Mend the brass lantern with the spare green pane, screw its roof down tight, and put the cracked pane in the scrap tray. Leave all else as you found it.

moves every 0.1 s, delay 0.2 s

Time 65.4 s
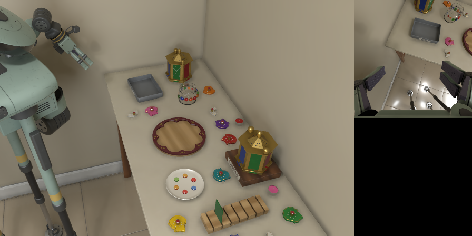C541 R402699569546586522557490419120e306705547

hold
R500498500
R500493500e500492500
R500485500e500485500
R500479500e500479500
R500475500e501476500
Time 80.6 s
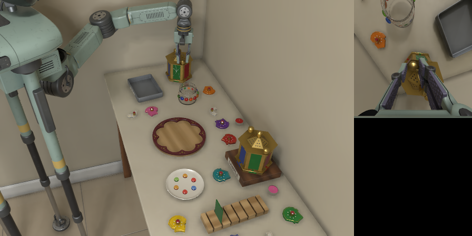C541 R511715603500600500406500534027e422670596

R500501500500557500483
R500500500500535500500
R500500500500513500500
hold
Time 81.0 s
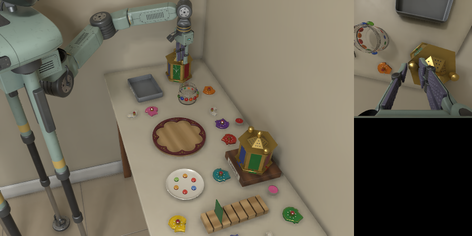C541 R511715603500600500453500589023e422672597

hold
hold
hold
hold
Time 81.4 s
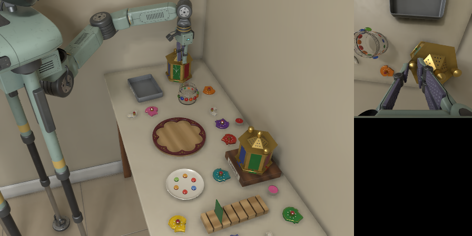C541 R511715603500600500455500589019e423672596

R500500500500496500500
R500500501500475500500
R500500501500452500500
R500500501500441500500
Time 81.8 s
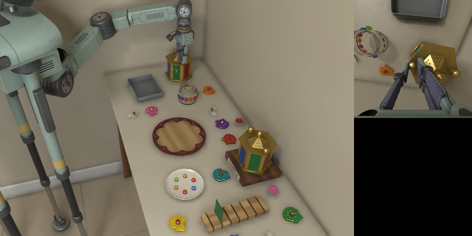C541 R511715603500600500443500582019e422671596

R500500500500440500500
R500500500500440500500e501500500
R500500500500439500500
R500500501500439500500
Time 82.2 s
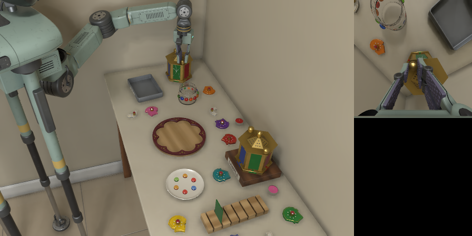C541 R511715603500600500400500508019e422670596

R501500501500441500500
R501500501500439500500
R501500501500440500500
R501500501500439500500
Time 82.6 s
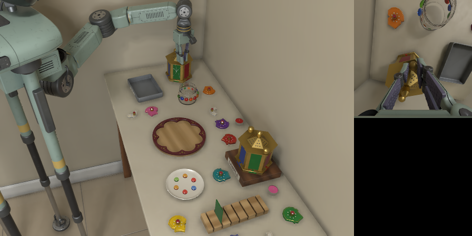C541 R511715603500600500432500427019e422668596

R501500501500440500500
R501500501500439500500
R501500501500440499500
R501500501500439499500
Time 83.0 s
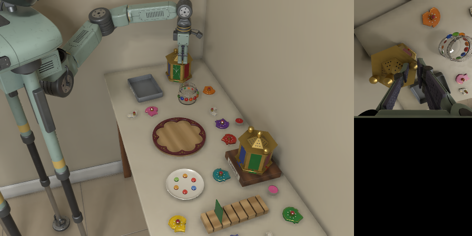C541 R511715603499600500515500401019e422666595

R501500501500440500500
R501500501500440500500
R501500501501440500500
R500500501501439500500
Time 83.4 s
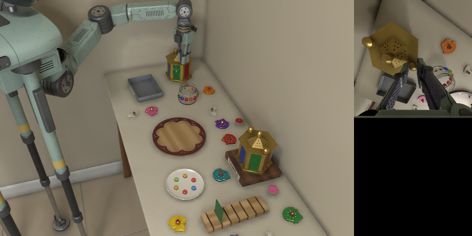C541 R511715603500600499587500450019e422663595

R500500501501441500500
R500500501501440500500
R500500501500440500500
R500500501500439500500
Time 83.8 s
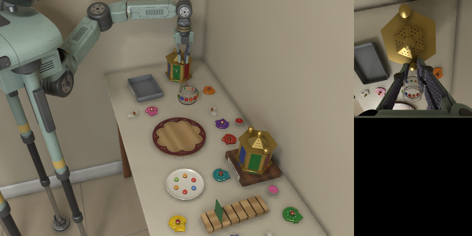C541 R511715603500600500593500537019e421659594

R500500501500444500500
R500500501500465501500
hold
R500500501500498500500
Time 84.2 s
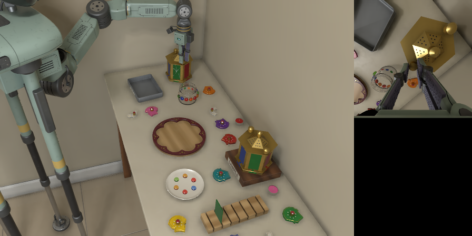C541 R511715603500600500543500590019e421656592

hold
hold
R500500501500500500510
R500500501500500500508
hold
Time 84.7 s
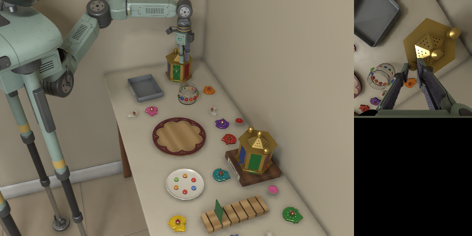C541 R511715603500600500541500591019e421656592

hold
R500500500500505500500
R500500500500525500500
R500500500500547500500
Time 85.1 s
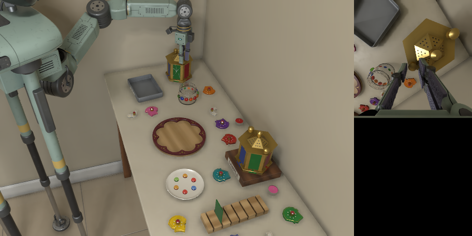C541 R511715603500600500542500591027e421656592

R500500500500559500500
R500500500501560500500
R500501500500560500500
R500500500500560500500
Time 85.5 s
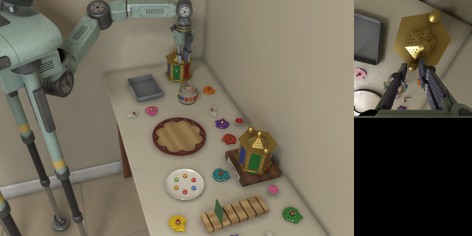C541 R511715603500600500590500544027e421659594

R500500500500561500500
R500500500500560500500
R500500500500559500500
R500501500500560500500
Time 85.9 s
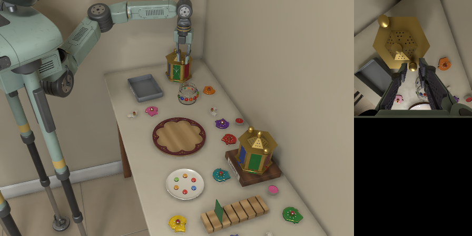C541 R511715603500600500590500457027e421663595

R500500500500561500500
R500500500500560500500
R500500500500561500500
R501500500500560500500
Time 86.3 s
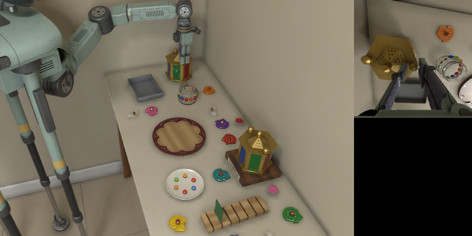C541 R511715603500600500522500403027e422666595

R501500500500560500500
R500500500500559500500
R500500500500560500500
R500501500500561500500
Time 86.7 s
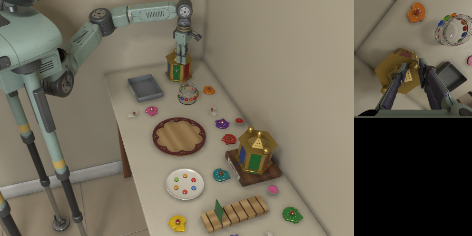C541 R511715603500600500438500421027e422668596

R500500499500560500500
R500500499500560500500
R500500500500560500500
R500500500500560500500
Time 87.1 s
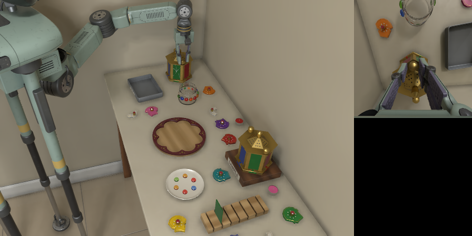C541 R511715603500600500400500500027e422670596

R500500500500560500500
R500501500500556500482
R500500500500536500500
hold
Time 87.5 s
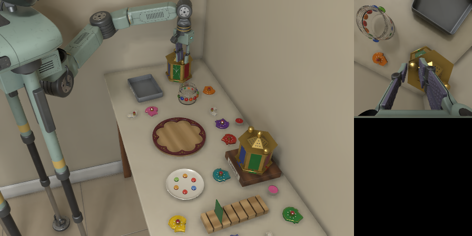C541 R511715603500600500436500577027e423671596

R500500500500502500500
hold
hold
hold
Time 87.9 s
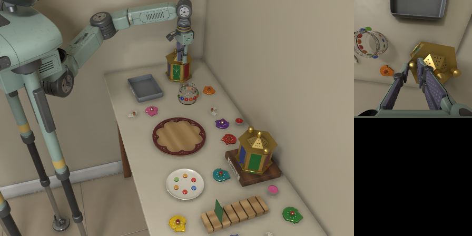C541 R511715603500600500455500589020e423672596

hold
R500500500500496500500
R500500500500475500500
R500500500500453500500
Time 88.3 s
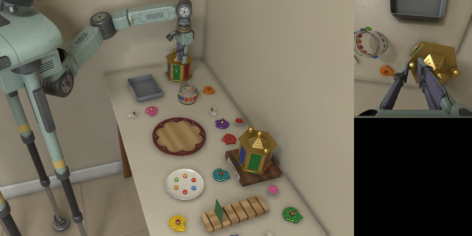C541 R511715603500600500454500589019e423671596

R500500500500442500500e501500500
R500500500500439500500
R500500500500440500500
R500500500500439500500
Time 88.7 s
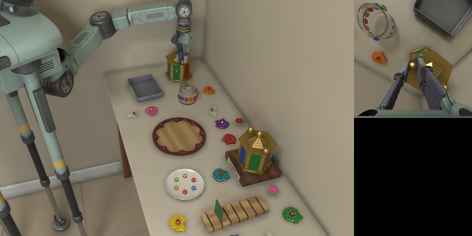C541 R511715603500600500408500540019e422671596

R501500500500441500500
R501500500500440500500
R501500500500440500500
R501500501500439500500
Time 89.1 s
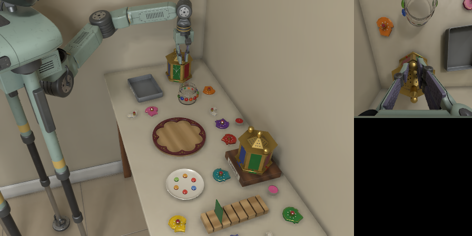C541 R511715603500600500412500453019e422669596

R501500501500440500500
R501500501500440499500
R501500501500439499500
R501500501500440500500
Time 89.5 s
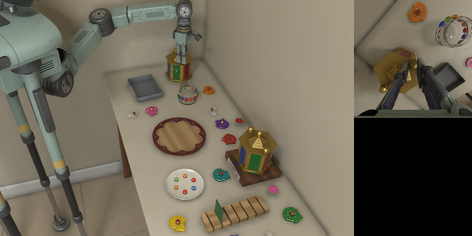C541 R511715603499600500482500402019e422667596

R501500501500440500500
R501500501501439500500
R501500501501439500500
R500500501501440500500
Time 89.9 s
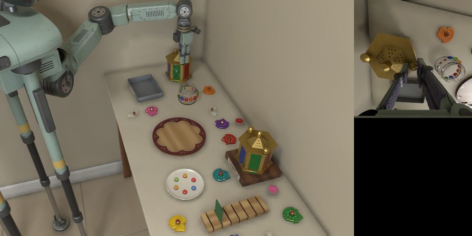C541 R511715603500600499566500425019e422664595

R500500501501440500500
R500500501501440500500
R500500501500439500500
R500500501500439500500
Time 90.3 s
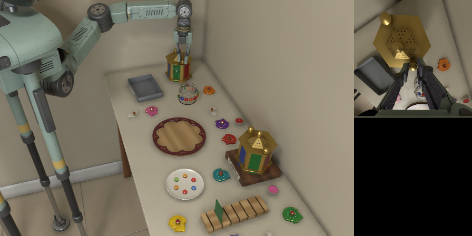C541 R511715603500600500600500504019e421660594

R500500501500440500500e501494498
R500500501500445501500
R500500501500464501500
R500500501500486500500
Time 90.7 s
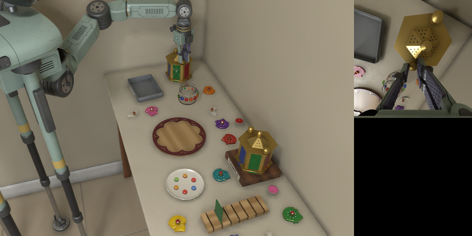C541 R511715603500600500559500581019e421657593

hold
hold
R500500501500501500510
R500500501500501500507
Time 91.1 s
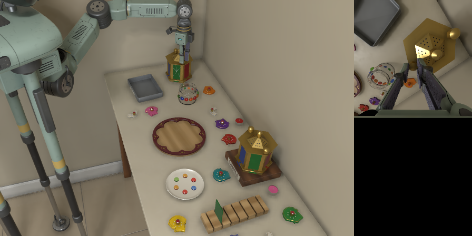C541 R511715603500600500540500592019e421656593

hold
R500500499
R500500499500504500500
R500500500500523500500
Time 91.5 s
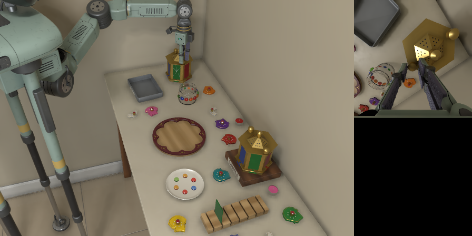C541 R511715603500600500540500591026e421657593

R500500500500544500500
R500500500500554500500
R500500500500556500500
R499500500501556500500
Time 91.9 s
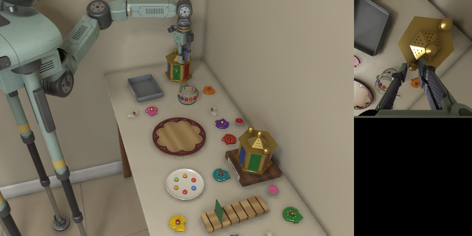C541 R511715603500600500575500566026e421659593

R500500500500556500500
R500500500500555500500
R500501500500555500500
R500500500500556500500
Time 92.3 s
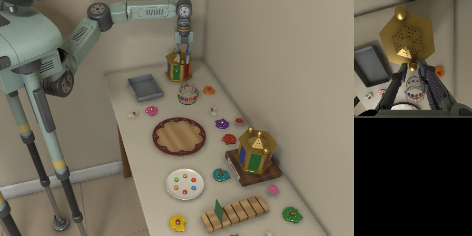C541 R511715603500600500599500489026e421662594

R500500501500555500500
R500500500500556500500
R500500500500555500500
R501500500500555500500
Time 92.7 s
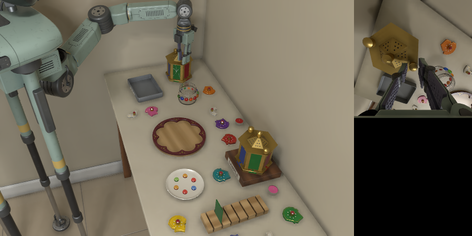C541 R511715603500600500559500419026e422665595

R501500500500555500500
R500501500500557500500
R500500500500557500500
R500500500500556500500
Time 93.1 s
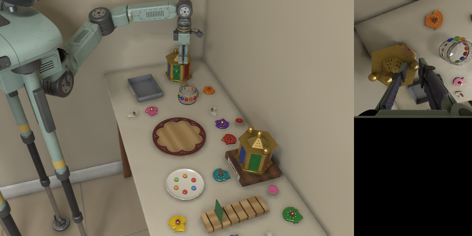C541 R511715603500600500480500402026e422667596

R500500500500555500500
R500501500500555500500
R500500500500555500500
R500500499500557500500
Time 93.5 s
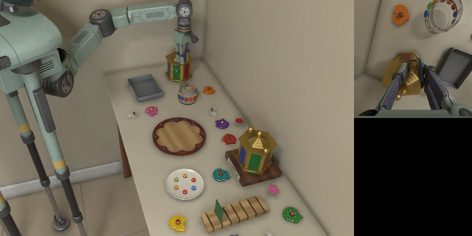C541 R511715603500600500414500448026e422669596

R500500499500555500500
R500500500500555500500
R500500500500556500500
R500500500500557500500
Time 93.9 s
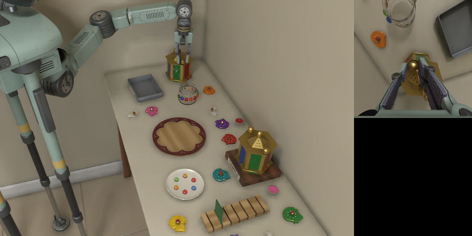C541 R511715603500600500404500528026e422670596

R500500500500553500483
R500500500500532500500
hold
hold
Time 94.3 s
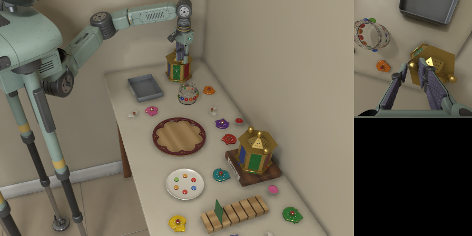C541 R511715603500600500452500588024e423672596

hold
R500500500500500500500
hold
hold
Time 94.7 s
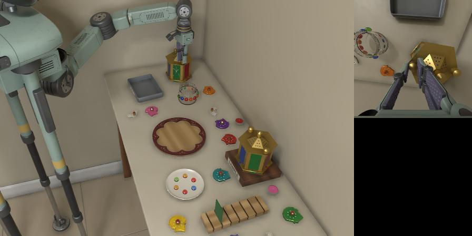C541 R511715603500600500455500589019e423672596

R500500500500496500500
R500500501500475500500
R500500501500453500500
R500500501500442500500
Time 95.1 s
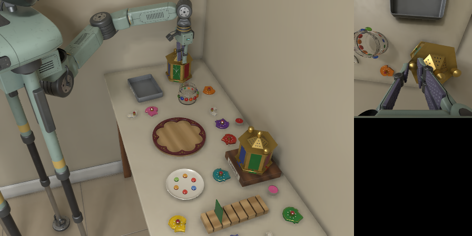C541 R511715603500600500449500586019e423671596

R500500501500440500500e501500500
R500500501500439500500
R500500500500440500500
R500500501500440500500
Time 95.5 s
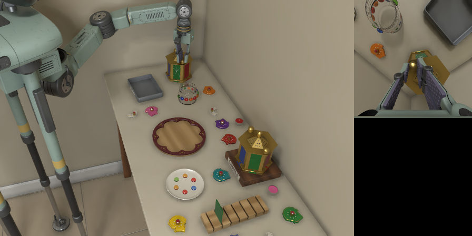C541 R511715603500600500402500518019e422671596

R500500501500439500500
R500500501500439500500
R500500501500439500500
R500500501500440500500
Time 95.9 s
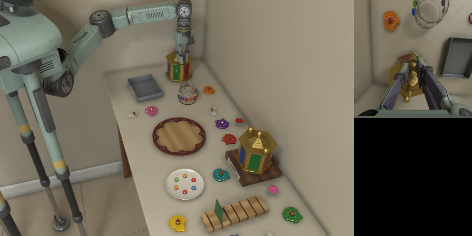C541 R511715603500600500424500435019e422669596

R500500501500440500500
R500500501500439500500
R500500501500440500500
R500500501500439500500
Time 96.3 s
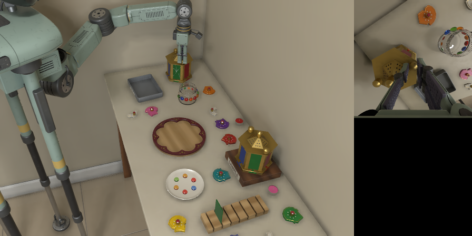C541 R511715603500600500504500400019e422666596

R500500501500439500500
R500500501500440500500
R500500501500439500500
R500500501500439500500
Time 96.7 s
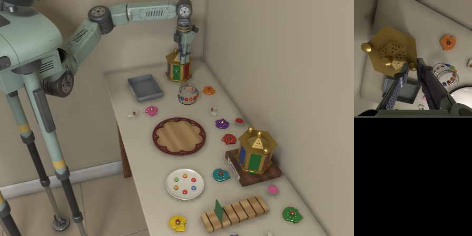C541 R511715603500600500580500441019e422663595

R500500501501440500500
R500500501501441500500
R500500501500441500500
R500500501500439500500
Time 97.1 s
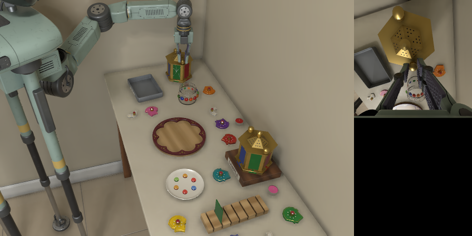C541 R511715603500600500597500526019e421660594

R500500501500444500500e501494498
R500500501500464500500
R500500501500486500500
hold
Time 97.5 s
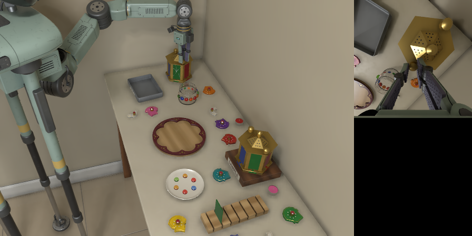C541 R511714603500600500546500589019e421657593

hold
R500500501500501500510
R500500501500501500508
hold
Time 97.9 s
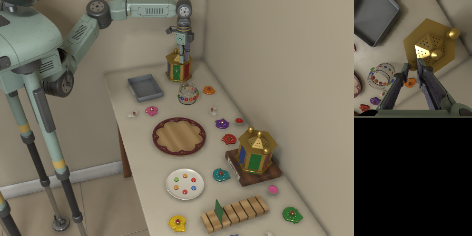C541 R511714603500600500541500591019e421657593

hold
R500500499500504500500
R500500499500524500500
R500500500501546500500
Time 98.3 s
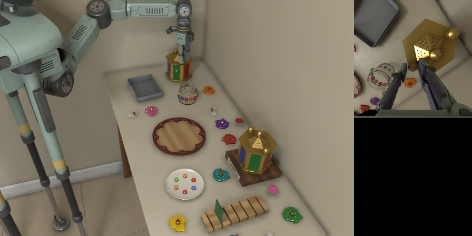C541 R511714603500600500542500591027e421657593

R500500501501557500500
R500500500500558500500
R500501500500559501500
R500500500500560500500
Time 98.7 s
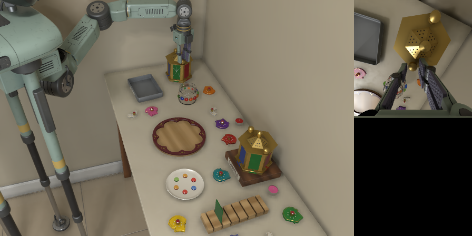C541 R511714603500600500589500545027e421660594

R500500500500559500500
R500500500500559500500
R500501500500558500500
R500500500500559500500
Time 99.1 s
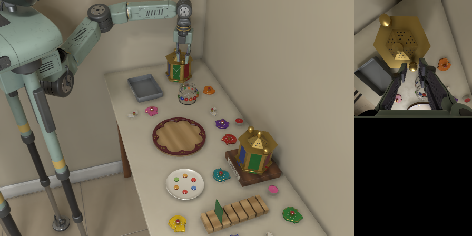C541 R511714603500600500592500460027e421663595

R500500501500558500500
R501500500500558500500
R501500500500560500500
R500500500500560500500
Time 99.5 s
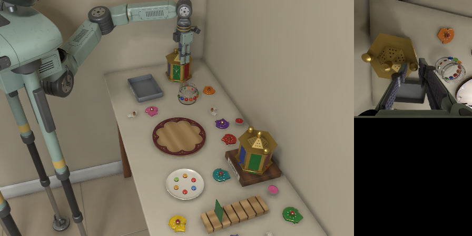C541 R511715603500600500528500404027e422666595

R500500500500558500500
R500500499500558500500
R500501499500559500500
R500501500500559500500
